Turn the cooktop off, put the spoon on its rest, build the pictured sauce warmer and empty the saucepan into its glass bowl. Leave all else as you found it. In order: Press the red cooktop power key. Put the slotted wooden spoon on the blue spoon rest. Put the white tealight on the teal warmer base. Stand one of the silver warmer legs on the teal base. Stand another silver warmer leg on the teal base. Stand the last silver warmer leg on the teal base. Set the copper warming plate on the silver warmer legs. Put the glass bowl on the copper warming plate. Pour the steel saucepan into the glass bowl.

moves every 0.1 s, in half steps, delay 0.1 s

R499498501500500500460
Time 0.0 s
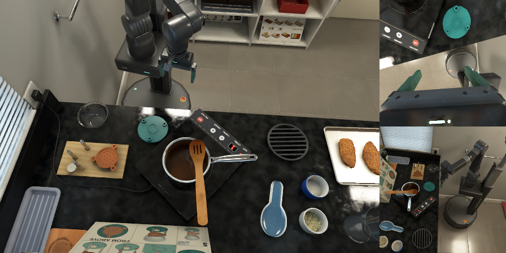C563 R494697408500600500403500524110e455610487

R493502504500500500460
R482510510500502500460
R465520519500504500500
R448532527500506500460
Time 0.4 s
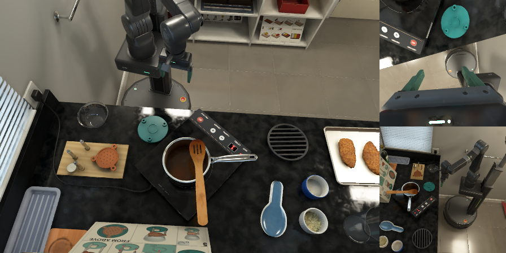C563 R490699410500600500403500525074e454609489

R431542536499510499460
R416550543499512499460
R411554545500512500460
R414552545501510501500
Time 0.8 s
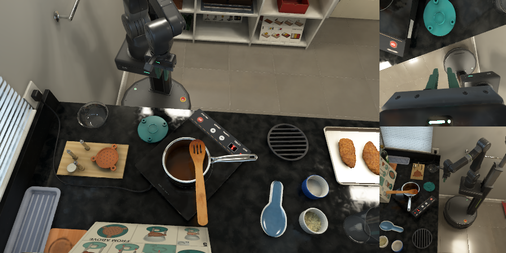C563 R473710418501600500406501533001e447608496

R425546539500508500500
R438538532499508501500
R452530526500506503500
R465522519500504500500
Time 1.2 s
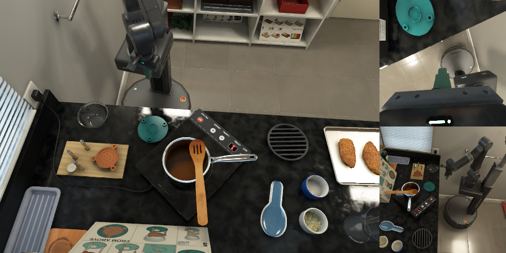C563 R459719426500600500408500538000e444607500

R475514514500504500500
R482510510
R486508506
R490506504500502500500
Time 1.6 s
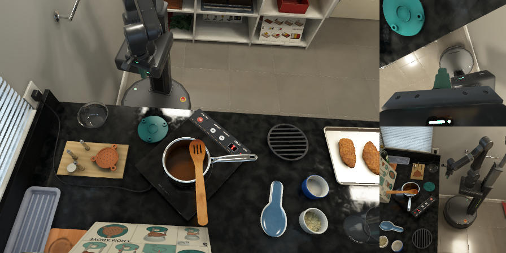C563 R455722428500600500408500540000e443607501

R494504503
hold
R499500501
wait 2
B501503500
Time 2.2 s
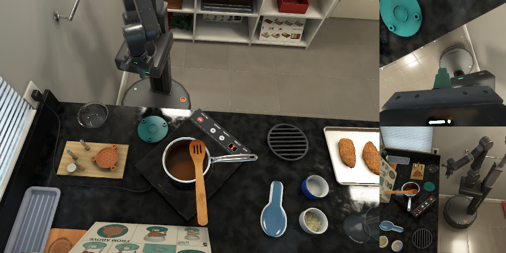C563 R454722429500600500409500541000e443607501

B505511500
B510521500
B514532500
B518541499
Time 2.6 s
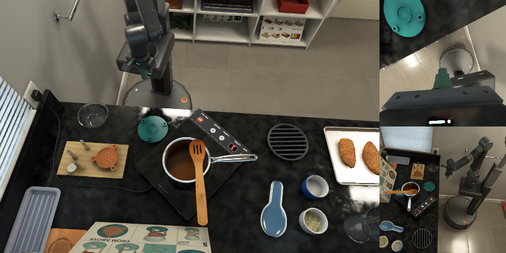C563 R459722425501600500409501541000e451607495

B522548499
B524553500
B525557500
B526559499
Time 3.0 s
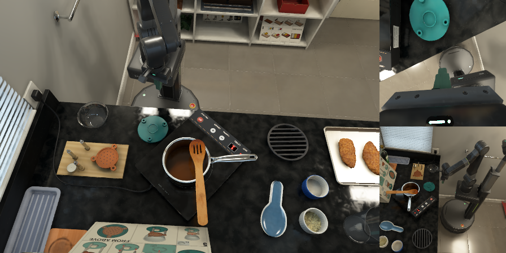C563 R478722410500600500409500541000e470607480

B527558499
B526556499
B523552500
B520546500
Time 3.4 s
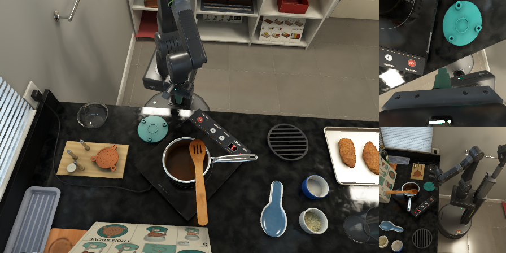C563 R500722392500600500409500541000e492607463

B517538499
B514529499
B509519500
B504509500
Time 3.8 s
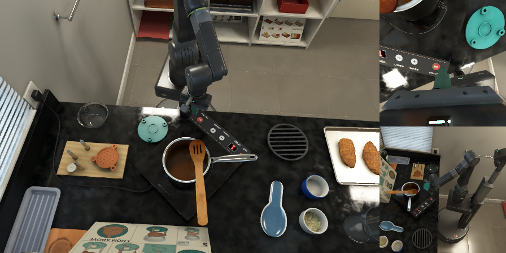C563 R513722381500600500409500541000e503607454

hold
hold
hold
hold
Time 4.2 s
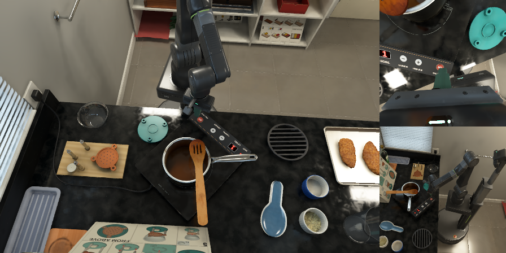C563 R514722381500600500409500541000e504607454

hold
hold
R506512503
R513526507
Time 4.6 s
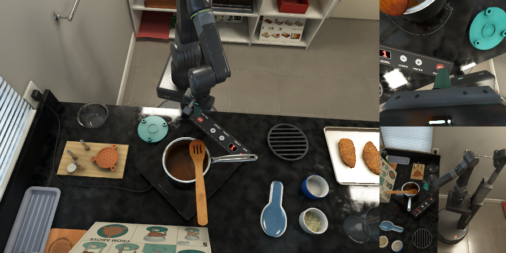C563 R515723381500600500409500541000e504607453

R517540508
R517550508
R511546506
R506536503500500500500
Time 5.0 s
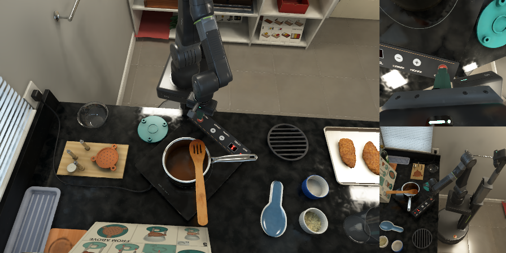C563 R518733383500600500409500541000e507608446

R501524501
R499516501
R499508501
R499502501
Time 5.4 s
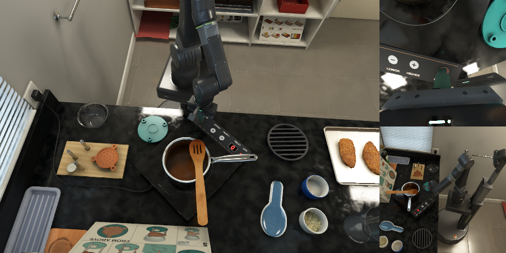C563 R518737383500600500409500541000e509608443

R499494501
R499482501
R499466501
R500458500
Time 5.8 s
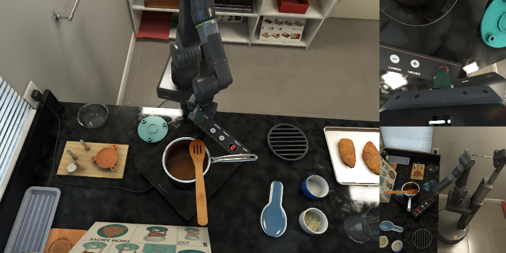C563 R518733383500600500409500541000e507608446

R500464500
R500476500
R499488501
hold
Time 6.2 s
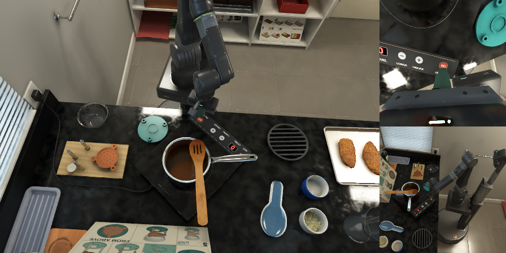C563 R518727383500600500409500541000e505607451

hold
R499500499
R500498497500500500540
R498490487500498500540
R498478473500496500540
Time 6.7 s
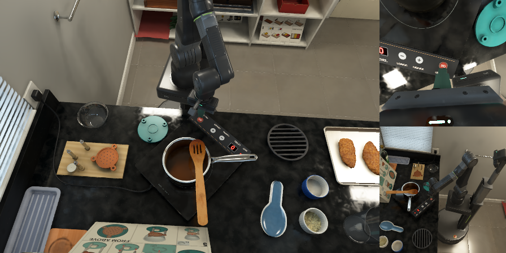C563 R518727382500600500409500541000e505607450

R498462448500492500540
R499446424500488500540
R498438405500486500540
R497436391500484500540
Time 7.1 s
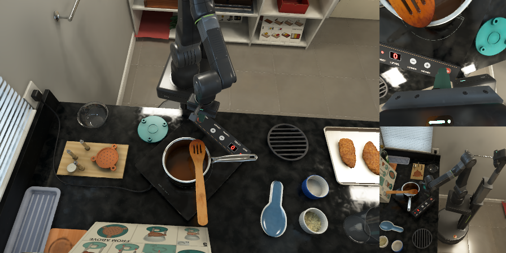C563 R518717369500600500406500534000e507608444

R496444381500482500540
R496454378500480500540
R497464374499480501528
R497472371499480501500
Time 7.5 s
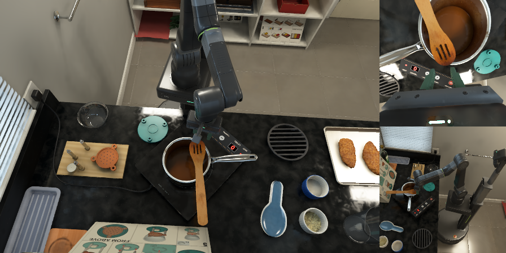C563 R517705343500600501402500521055e511613425

R496480370500480500500
R496484373500480500500
R494486386497482500500
R497488402497486500500
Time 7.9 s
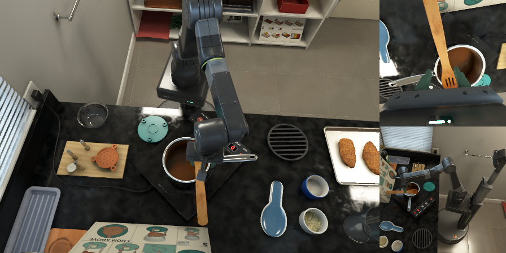C563 R516701314500600501400500506055e513624402

R498490425499488499500
R498494445499490499500
R497496463
R498498476499496501500
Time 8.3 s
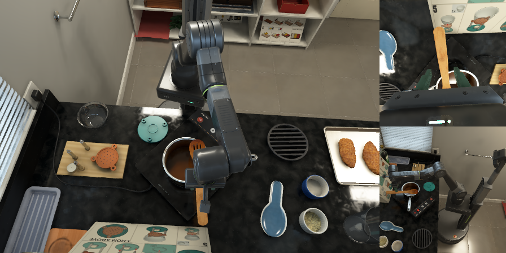C563 R516700298500600501400500497055e514633390

R498502484
R501504490
R499500496
hold
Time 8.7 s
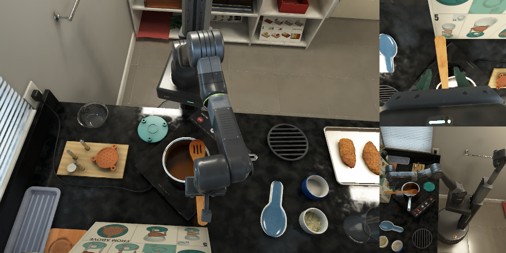C563 R516700294500600500400500496055e515636387

hold
hold
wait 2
R497496506
hold
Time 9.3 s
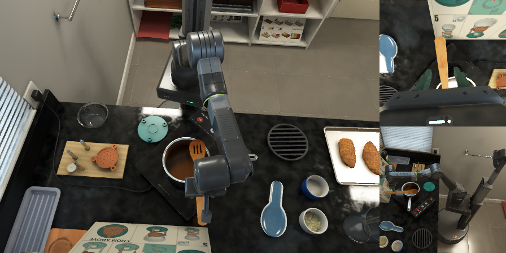C563 R516700295500600500400500496055e515635387

hold
hold
R500510503499498499500
R500524500
R500538500500498500500
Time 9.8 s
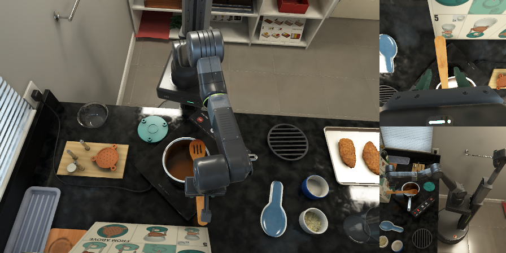C563 R516702295500600500400500495055e515635387

R500546500500498500500
R500542500499498499500
R499532501
R500524503
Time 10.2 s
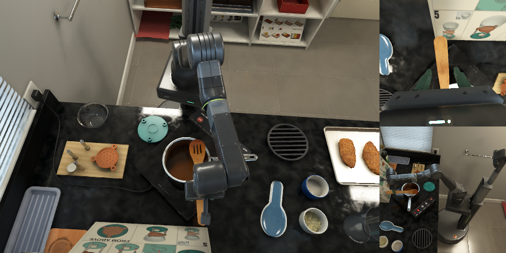C563 R516711294500600500400500494055e515637386

R500518503
R499510501
R497506503
hold
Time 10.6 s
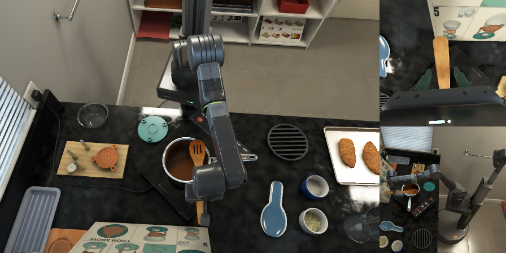C563 R516715294500600500400500494055e515637385

R500500503
hold
hold
R500498503500500500460
R500498503500500500460
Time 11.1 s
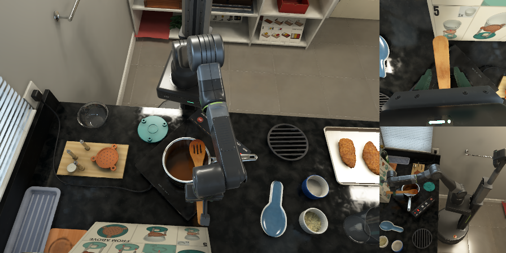C563 R516716294500600500400500494055e515637385

R500498503500500500460
R499496501500500500460
R497484503
R499468504500498500500
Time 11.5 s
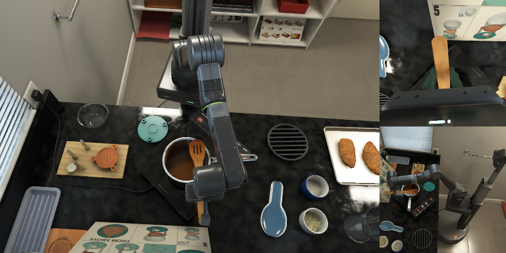C563 R516715294500600500400500494032e515637385

R506448506500492500500
R513438507500484500500
R524454510500470500500
R535476512500454500500
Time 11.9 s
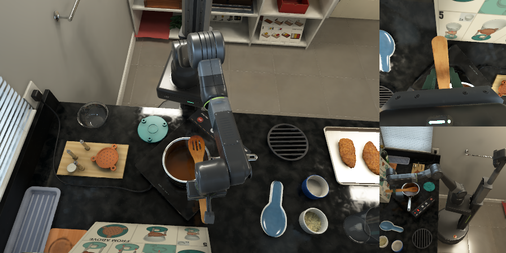C563 R518704295500600499401500485032e516635388

R548496516500438500500
R557506519500426500500
R560512522500420500500
R562512522501420499500
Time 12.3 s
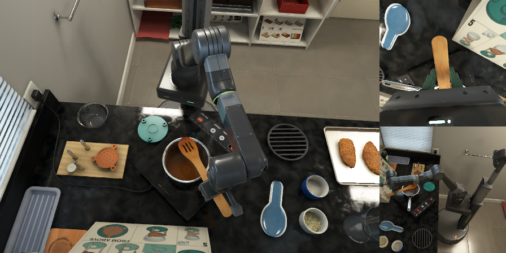C563 R530704298500600500421500439032e521634390

R562512522501420499500
R562514522500418500500
R562514522500418500500
R562514522500420500500
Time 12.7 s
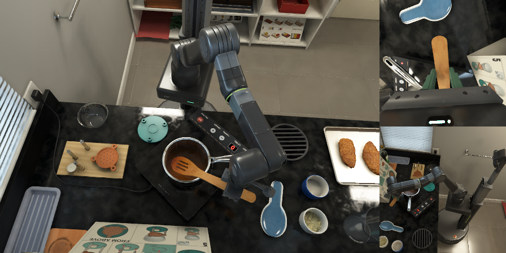C563 R544708302500600501472501404032e528634392

R561518521500420500500
R560520522499420499500
R561522523499418499500
R562522522499418499500
